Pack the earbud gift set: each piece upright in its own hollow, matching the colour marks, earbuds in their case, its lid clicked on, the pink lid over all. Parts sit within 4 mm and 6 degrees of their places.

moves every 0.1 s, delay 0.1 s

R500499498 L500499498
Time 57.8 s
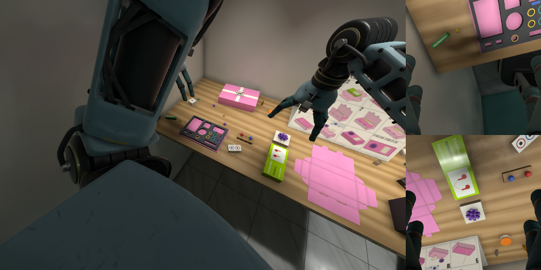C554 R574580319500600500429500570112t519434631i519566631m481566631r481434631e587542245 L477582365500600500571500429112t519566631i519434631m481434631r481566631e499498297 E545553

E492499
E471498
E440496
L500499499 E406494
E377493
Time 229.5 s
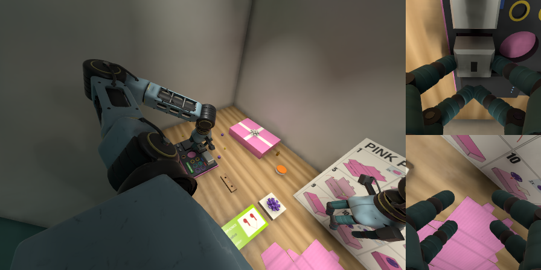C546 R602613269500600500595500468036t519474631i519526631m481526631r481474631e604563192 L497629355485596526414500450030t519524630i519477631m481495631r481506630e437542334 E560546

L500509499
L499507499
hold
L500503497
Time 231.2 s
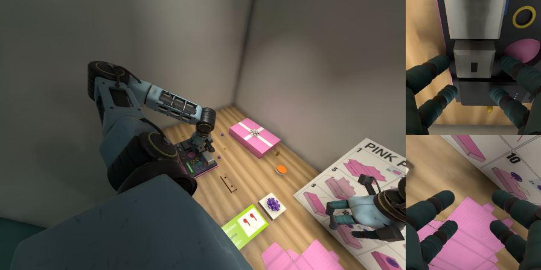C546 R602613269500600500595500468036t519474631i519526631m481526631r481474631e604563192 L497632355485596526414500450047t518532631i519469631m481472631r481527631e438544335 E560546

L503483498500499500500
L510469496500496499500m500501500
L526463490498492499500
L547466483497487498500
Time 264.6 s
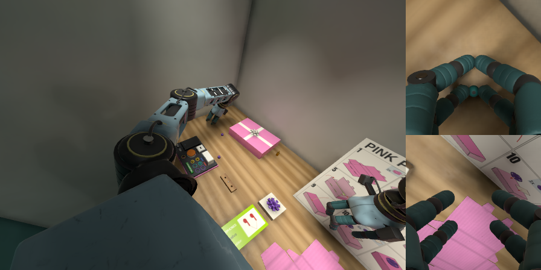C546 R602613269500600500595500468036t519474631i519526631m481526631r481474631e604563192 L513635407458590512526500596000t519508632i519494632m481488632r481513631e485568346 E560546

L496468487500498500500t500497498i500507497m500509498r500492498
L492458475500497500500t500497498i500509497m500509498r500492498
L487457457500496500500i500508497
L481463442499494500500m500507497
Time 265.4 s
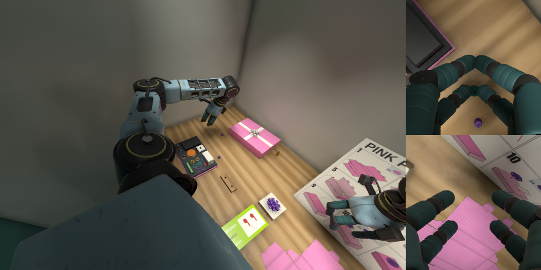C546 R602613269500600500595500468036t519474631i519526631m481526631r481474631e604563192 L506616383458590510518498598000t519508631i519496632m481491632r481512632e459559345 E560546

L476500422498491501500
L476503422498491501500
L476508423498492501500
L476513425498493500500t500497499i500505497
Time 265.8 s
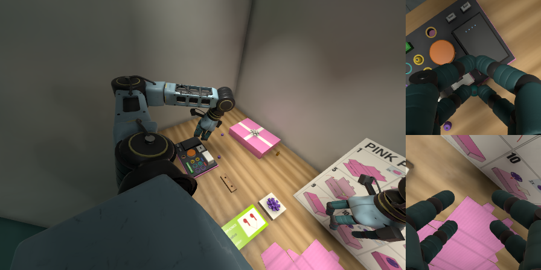C546 R602613269500600500595500468036t519474631i519526631m481526631r481474631e604563192 L497616353457590506508498600000t519508631i519496631m481491632r481512632e447555341 E560546

L479522433498493500500
L482528443498494500500
L488529461
L494524478498497500500t500498499
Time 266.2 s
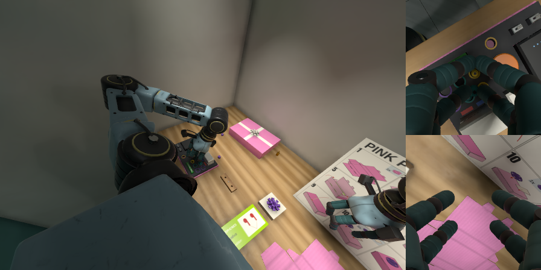C546 R602613269500600500595500468036t519474631i519526631m481526631r481474631e604563192 L490624331457590502501498600000t519508631i519496631m481491632r481512632e441553338 E560546

L498515491i500505498
hold
Li500504498
hold
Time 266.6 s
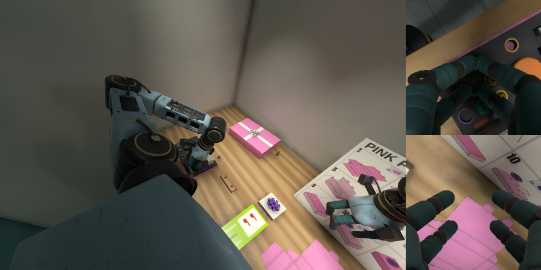C546 R602613269500600500595500468036t519474631i519526631m481526631r481474631e604563192 L489629328457590500499500600000t519509631i519496631m481491631r481512632e442554338 E560546

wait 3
L500500499
hold
Lt500498499
hold
hold
L500501499
L500503499
L499503499
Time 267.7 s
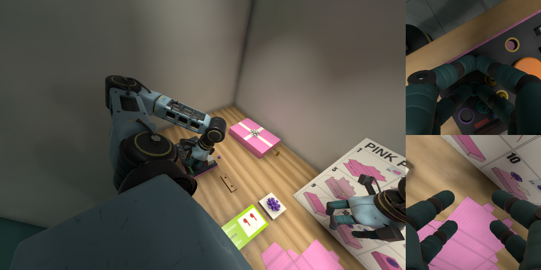C546 R602613269500600500595500468036t519474631i519526631m481526631r481474631e604563192 L489629328457590500499500600000t519509631i519496631m481491631r481512632e442554338 E560546

L499503498
L499504498
L500505498
hold
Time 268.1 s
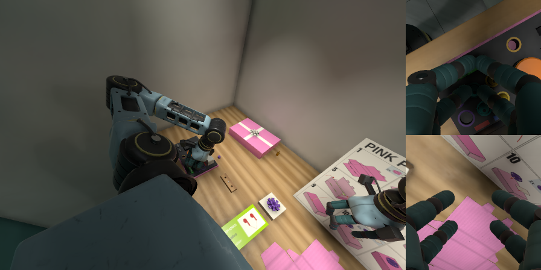C546 R602613269500600500595500468036t519474631i519526631m481526631r481474631e604563192 L489631328457590500499500600000t519509631i519496631m481491631r481512632e442554338 E560546

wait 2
Lt500500499i500502499m500505498r500494498
Lt500504500i500495500m500501499r500498499
Lt500508500i500488500m500496499r500502499
Lt500509501i500486501m500494500r500503500
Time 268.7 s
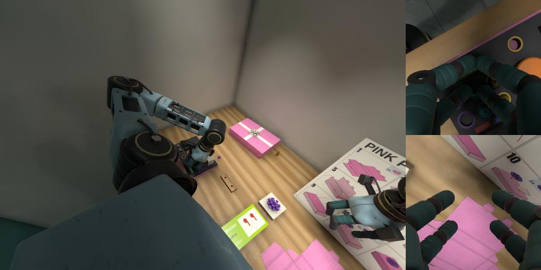C546 R602613269500600500595500468036t519474631i519526631m481526631r481474631e604563192 L489632328457590500499500600000t519510630i519495631m481490631r481512632e443554339 E560546

Lt500505501i500490501m500494500r500504500
Li500496500m500495500r500504500
L499498499m500495500r500504500
L499494499
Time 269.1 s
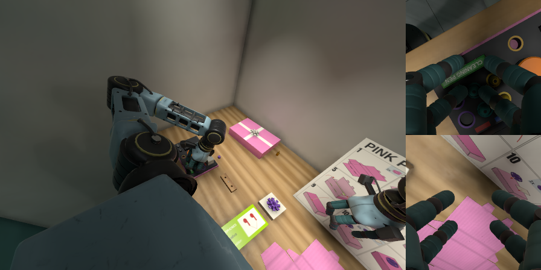C546 R602613269500600500595500468036t519474631i519526631m481526631r481474631e604563192 L489632328457590500499500600018t519518631i519483632m481486631r481514631e443554339 E560546

L500485507t500499500m500499501
L500474519500500501500i500501500m500501500r500499500
L501471539500500502500m500502500
L501477557500500503500t500499500
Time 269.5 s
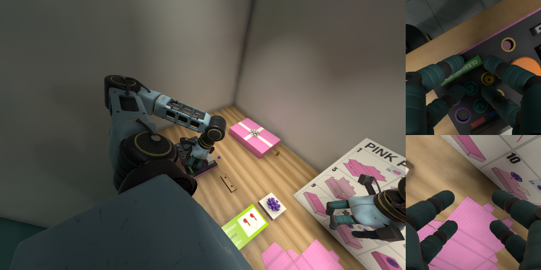C546 R602613269500600500595500468036t519474631i519526631m481526631r481474631e604563192 L490627330457590500499500600018t519517631i519483631m481483631r481517631e441553338 E560546

L505486570500500504500i500501500
L511494576500501505500
L523497573501501506500
L537499566502501506500
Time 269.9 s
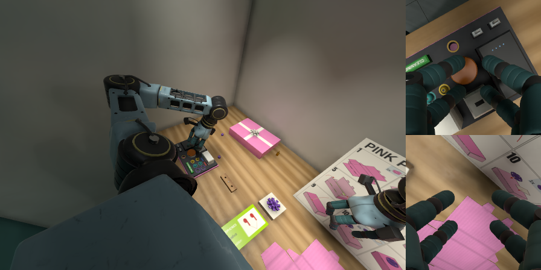C546 R602613269500600500595500468036t519474631i519526631m481526631r481474631e604563192 L491621352453588498499501600016t519516631i519484631m481484631r481516631e444554339 E560546

L553499554502501506500
L565500542502501505500e580525515
L569504531502501505500
L567511525502501504500
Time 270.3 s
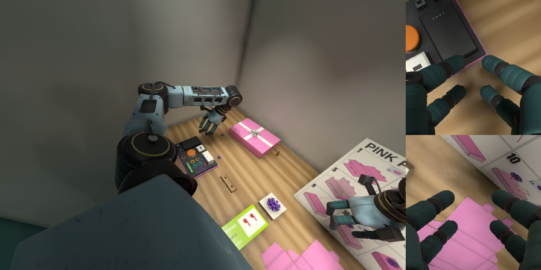C546 R602613269500600500595500468036t519474631i519526631m481526631r481474631e604563192 L506621373447585498499502600015t519516631i519484631m481484631r481516631e465563346 E560546

L553517518
L534519510502501501500
L516516504
L506510500502501500500
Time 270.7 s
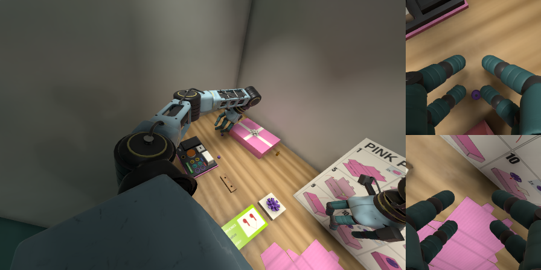C546 R601613269500600500595500468036t519474631i519526631m481526631r481474631e604563192 L524625380444583498499502600015t519516631i519484631m481484631r481516631e489568345 E560546

L501504499502501500500
hold
L500499499
hold
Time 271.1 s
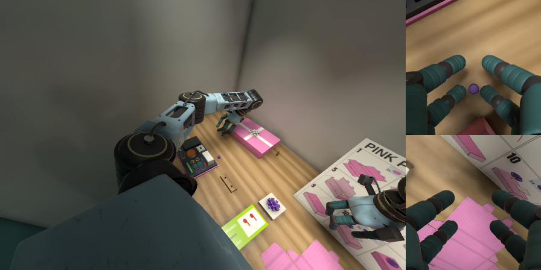C546 R602613269500600500595500468036t519474631i519526631m481526631r481474631e604563192 L527629381443583500500500600015t519516631i519484631m481484631r481516631e492570344 E560546

L499499499t500505500i500495500m500495500r500506500
L498501499
L498503499i500495500
L498507499r500502500
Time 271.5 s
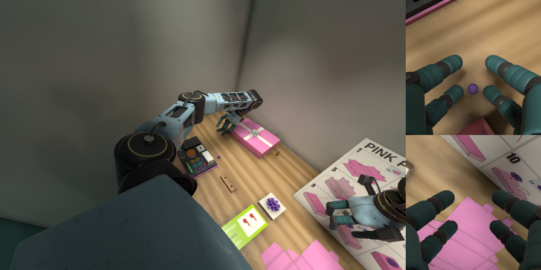C546 R601613269500600500595500468036t519474631i519526631m481526631r481474631e604563192 L527629381444583500500500600023t519520631i519481631m481481631r481520631e492570344 E560546

L499510498
L499512498
L499511498
L499509499
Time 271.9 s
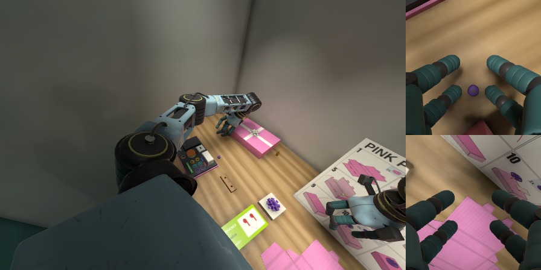C546 R601613269500600500595500468036t519474631i519526631m481526631r481474631e604563192 L526633381444583500500500600026t519521631i519479631m481479631r481521631e492571344 E560546

L499505499
hold
hold
hold
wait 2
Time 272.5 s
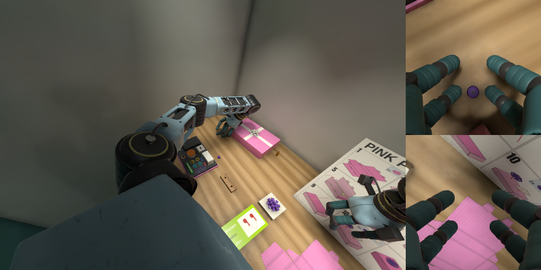C546 R602613269500600500595500468036t519474631i519526631m481526631r481474631e604563192 L526635381444583500500500600026t519521631i519479631m481479631r481521631e493572343 E560546

hold
L499498498
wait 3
L500500498t500494500i500505500m500505500r500495500
hold
Lt500494500i500505500m500505500
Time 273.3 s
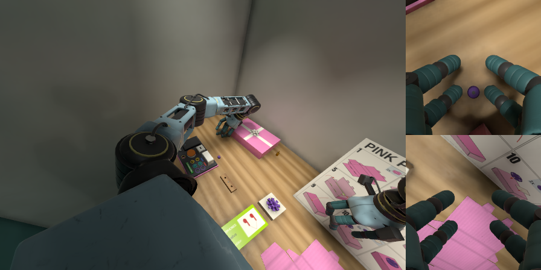C546 R602613269500600500595500468036t519474631i519526631m481526631r481474631e604563192 L526635381444583500500500600021t519518631i519481631m481481631r481519631e492572343 E560546

L499499499t500494500i500505500m500505500r500495500
Lt500494500i500505500m500505500r500495500
L499499499t500494500i500505500m500505500r500495500
Lt500494500i500505500m500505500r500495500
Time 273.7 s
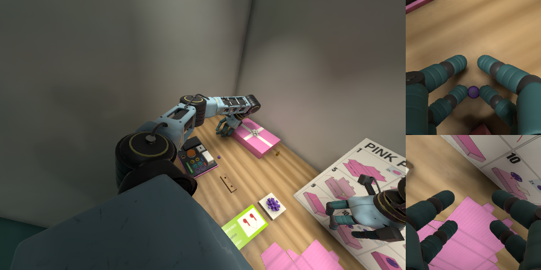C546 R601613269500600500595500468036t519474631i519526631m481526631r481474631e604563192 L526635381444583500500500600008t519511631i519487631m481487631r481514631e492572343 E560546

Lt500494500i500505500m500500499r500501500
Li500505500m500500499r500501500
L499498498i500505500
L499492498t500498499i500503499m500503499r500496499
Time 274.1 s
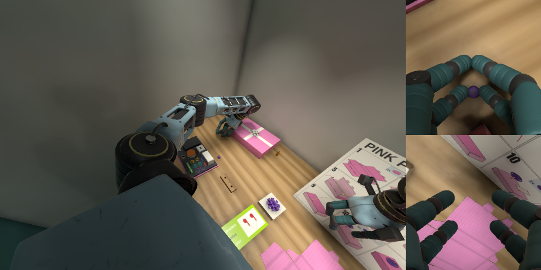C546 R602613269500600500595500468036t519474631i519526631m481526631r481474631e604563192 L526635381444583500500500600000t519505632i519491632m481487631r481514631e492572343 E560546

L498482497t500496498i500505498m500506499r500493498
L494467489i500505497r500493498
L489456479t500496498m500504499e475477510
L479455463e462469511
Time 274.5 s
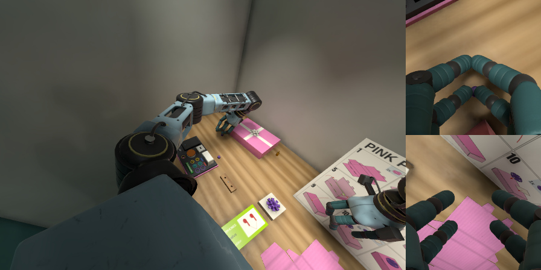C546 R601613269500600500595500468036t519474631i519526631m481526631r481474631e604563192 L525628379444583501500500600000t519504631i519492631m481492630r481508630e490570344 E560546

L470461449e453466508
L463474437e451472504
L460484432i500506498e454480500
L459494430
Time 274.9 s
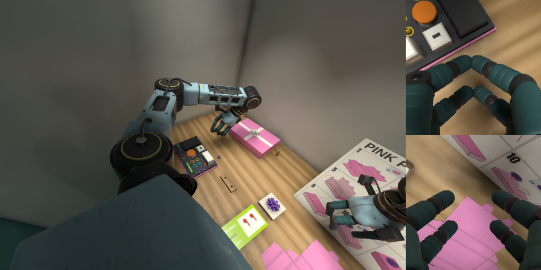C546 R602613269500600500595500468036t519474631i519526631m481526631r481474631e604562192 L516616363445583502501498600000t519504631i519492631m481493630r481508630e474559347 E560546

L459499430t500497499i500505498
L460505430
L461512432
L465522439
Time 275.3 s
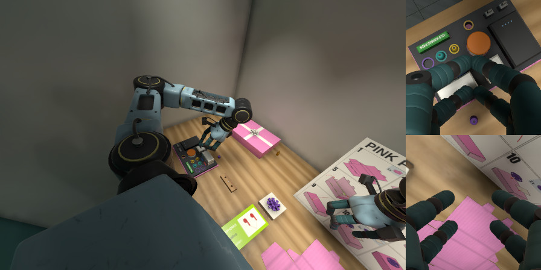C546 R602612269500600500595500468036t519474631i519526631m481526631r481474631e604562192 L503616339444583502501498600000t519504631i519492631m481493630r481508630e459557345 E560546

L471530449t500498499
L481531466i500504498
L490526481
L496516492t500498498
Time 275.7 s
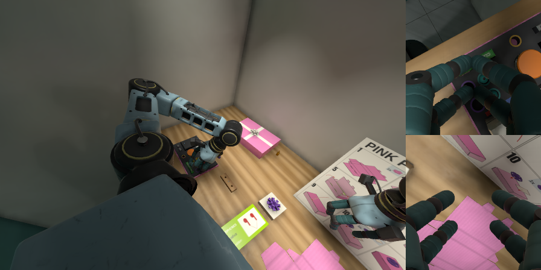C546 R602612269500600500595500468036t519474631i519526631m481526631r481474631e604562192 L494625323443582501501499600000t519504631i519492631m481493630r481508630e454558344 E560546

hold
hold
hold
L500493501
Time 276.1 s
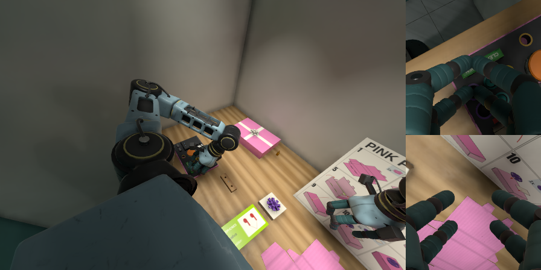C546 R602612269500600500595500468036t519474631i519526631m481526631r481474631e604562192 L493628322443582500500500600000t519505630i519492631m481493630r481508630e455559344 E560546

L499486507t500503500i500499499m500498500r500502500
L498480523t500511501i500491500m500491501r500509501
L496479541t500516500i500486500m500487501r500513501
L496484559t500514500i500488501
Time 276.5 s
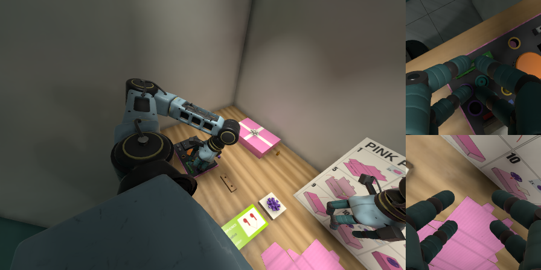C546 R602612269500600500595500468036t519474631i519526631m481526631r481474631e604562192 L493624327444583500500500600007t519511631i519488630m481488630r481512630e453558343 E560546

L497490569t500508500
L504496574
L514498573
L529499568t500499500i500501500e539501514
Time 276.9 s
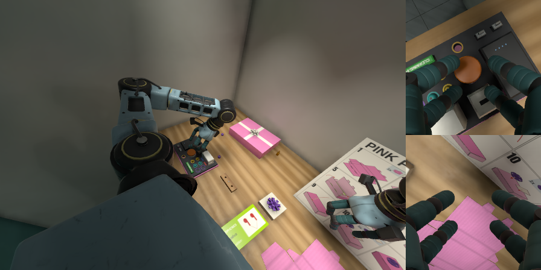C546 R602612269500600500595500468036t519474631i519526631m481526631r481474631e604562192 L493621350444583499499501600027t519522631i519479631m481480631r481520631e449557342 E560546

L543499560i500501500
L556499550
L562502541
L562508533
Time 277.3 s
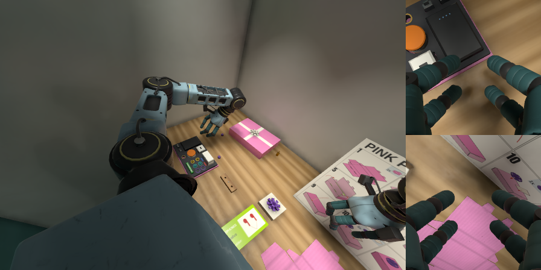C546 R602613269500600500595500468036t519474631i519526631m481526631r481474631e604563192 L507621371443582498499502600025t519521631i519479631m481479631r481521631e465558346 E560546

L556515526
L539519517
L523519509
L509513503
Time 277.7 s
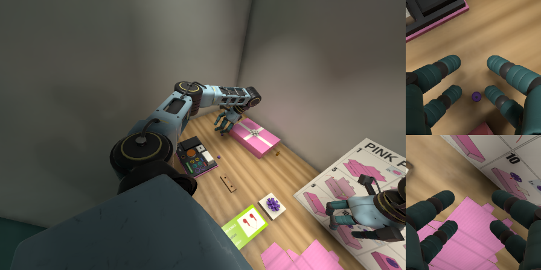C546 R601613269500600500595500468036t519474631i519526631m481526631r481474631e604563192 L523625380443582498499502600025t519521631i519479631m481479631r481521631e488562346 E560546

hold
hold
hold
hold
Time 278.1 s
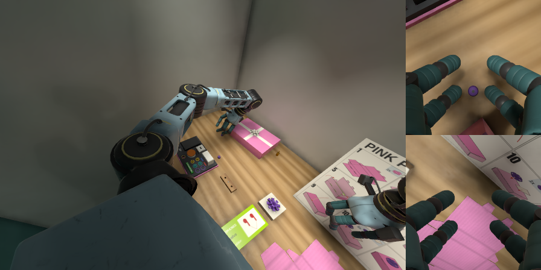C546 R602613269500600500595500468036t519474631i519526631m481526631r481474631e604563192 L526629381444583500500500600025t519521631i519479631m481479631r481521631e492563345 E560546

L500503498
L500508498
L500513498
L500514499
L500512499
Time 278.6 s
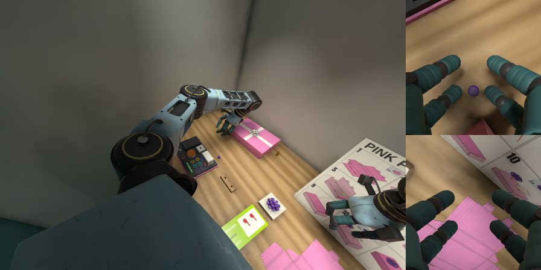C546 R602613269500600500595500468036t519474631i519526631m481526631r481474631e604563192 L526631381444583500500500600025t519521631i519479631m481479631r481521631e493565345 E560546

L500509498
hold
hold
L499499499
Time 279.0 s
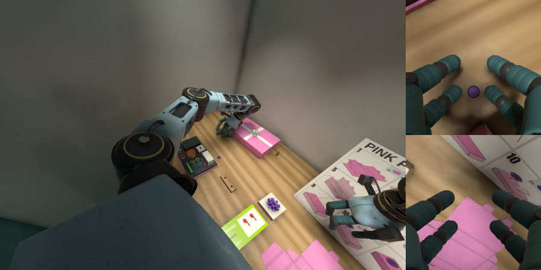C546 R601613269500600500595500468036t519474631i519526631m481526631r481474631e604563192 L526635381443583500500500600025t519521631i519479631m481479631r481521631e494566344 E560546

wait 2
Lt500495500i500505500m500504500r500496500
L499500498
Lt500495500i500505500m500504500r500496500
Lt500495500i500505500m500504500r500496500
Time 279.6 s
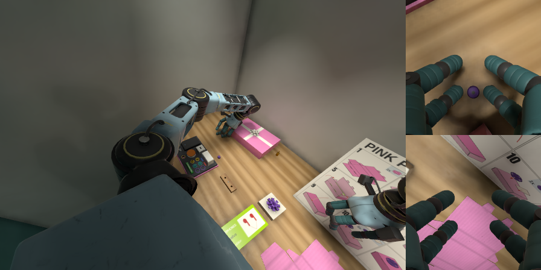C546 R602613269500600500595500468036t519474631i519526631m481526631r481474631e604563192 L526635381444583500500500600019t519518631i519482631m481482631r481518631e493566344 E560546

L500499499t500495500i500505500m500504500r500496500
Lt500495500i500505500m500504500r500496500
Lt500495500i500505500m500504500r500496500
Lt500495500i500505500m500504500r500496500
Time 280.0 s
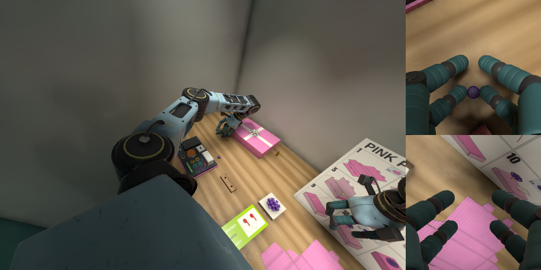C546 R602613269500600500595500468036t519474631i519526631m481526631r481474631e604563192 L526635381444583500500500600008t519512631i519488631m481486631r481514631e494566344 E560546

Lt500495500i500505500m500499500r500501500
L499498498t500495500i500505500m500499500r500501500
L499491498t500498499i500504498m500505498r500495498e501494501
L498482496t500497498i500507496m500510497r500490497
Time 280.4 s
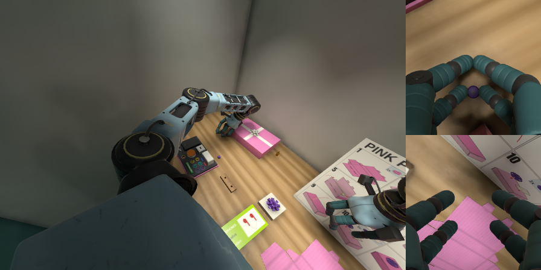C546 R602613269500600500595500468036t519474631i519526631m481526631r481474631e604563192 L526635381444583500500500600000t519506631i519493632m481486631r481514631e494566344 E560546

L494467489i500505497m500508498r500492498
L488457479t500497499
L478456463
L470462448
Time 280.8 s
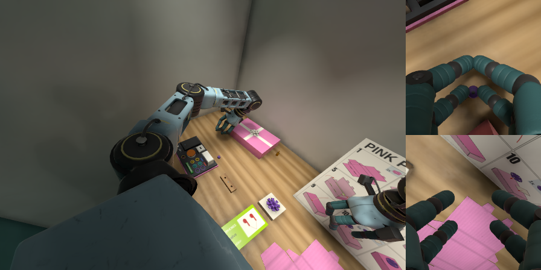C546 R601613269500600500595500468036t519474631i519526631m481526631r481474631e604563192 L525627378444583501500499600000t519506631i519493631m481488631r481512631e488562346 E560546

L464474438
L462484433
L461493431
L460498431
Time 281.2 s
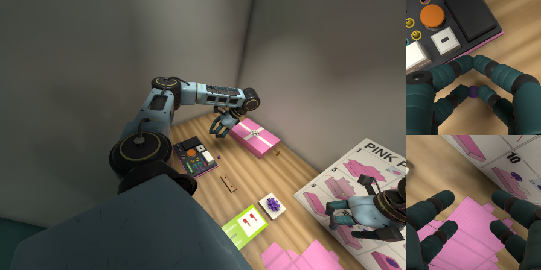C546 R602613269500600500595500468036t519474631i519526631m481526631r481474631e604563192 L514616359445583502501498600000t519506631i519493631m481488631r481512631e470558347 E560546

L460505431
L461512433t500498499
L465522439
L472530450
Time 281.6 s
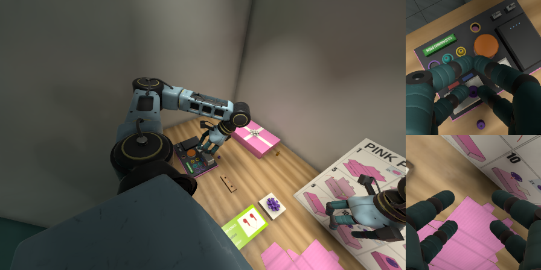C546 R602613269500600500595500468036t519474631i519526631m481526631r481474631e604563192 L503617339444583502501498600000t519506631i519493631m481488631r481512631e457558345 E560546

L482530466
L490526481t500498499
L496515492499499500500
L498507497
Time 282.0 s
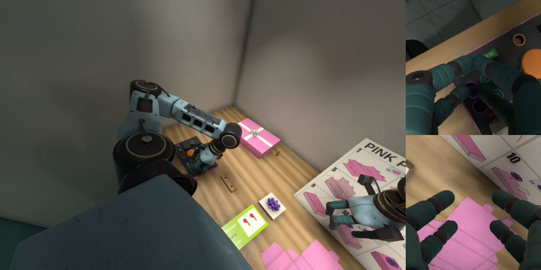C546 R602613269500600500595500468036t519474631i519526631m481526631r481474631e604563192 L494627323443582501501499600000t519506631i519493631m481488631r481512631e455560344 E560546

Li500504498
hold
hold
L500501499
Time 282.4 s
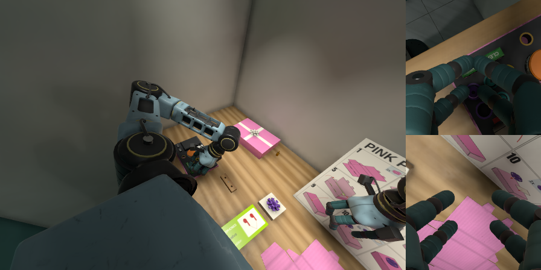C546 R602613269500600500595500468036t519474631i519526631m481526631r481474631e604563192 L493629322443583500500500600000t519506631i519493630m481488631r481512631e455560344 E560546

L500502499
L500503499
L500503499
L499503499t500499499
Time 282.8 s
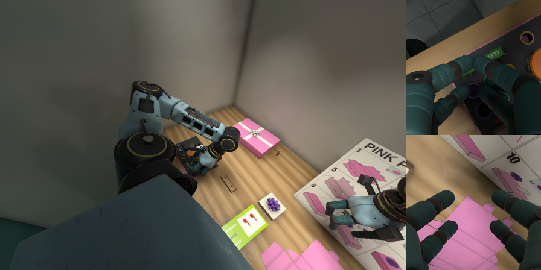C546 R602613269500600500595500468036t519474631i519526631m481526631r481474631e604563192 L493630322444583500500500600000t519506631i519493630m481488631r481512631e455560344 E560546

L499503499
Li500503499
L500501499
hold
